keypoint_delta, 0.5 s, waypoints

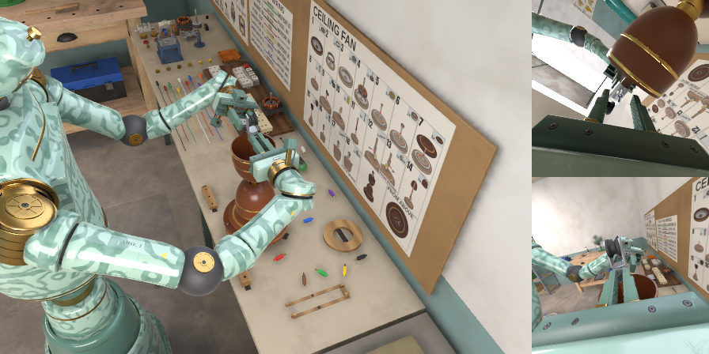R -26 731 891, -44 -2 90, 90 1 44, 10. L -53 736 953, 37 -1 -93, 85 40 34, 38. Base. Camera 1103, 0 70 72, 100 1 0

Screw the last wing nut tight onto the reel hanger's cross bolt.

R500500500509501505491501496 L500501501456534482544466518 B500500500
